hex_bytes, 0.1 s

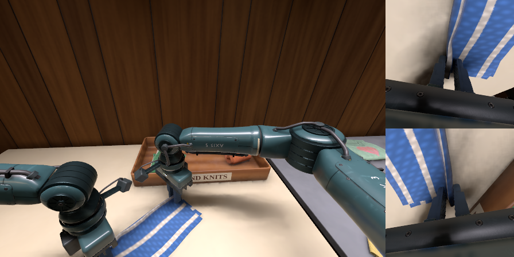R -56 410 325, 0 100 0, -71 0 70, 15. L -199 410 179, 0 100 -1, 72 -1 -69, 16. Base. Camera 1211, 0 47 88, 100 0 0

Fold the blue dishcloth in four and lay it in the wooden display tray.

7FD8537F2800800800D1B7FD7A97FF800800800D31800800800
